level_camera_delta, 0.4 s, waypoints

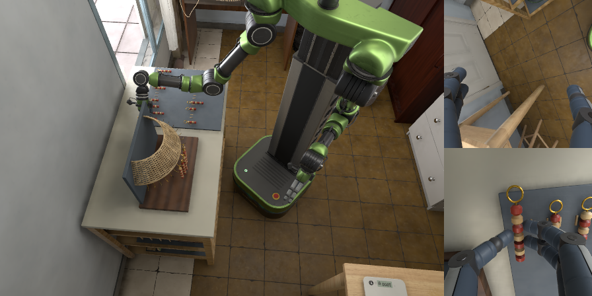R -389 1293 943, 0 100 -1, 8 1 100, 11, tips 0 -14 144, 12 14 146, -12 14 146. L 339 1317 532, -32 85 -42, 51 53 68, 126, tips 0 75 145, 12 -74 147, -12 -74 146. Base. Camera 1340, 0 86 51, 100 0 0

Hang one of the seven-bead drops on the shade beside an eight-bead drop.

R500496499500500500489t500502499i500498499m500497499 L500500500500500500500 B500500500
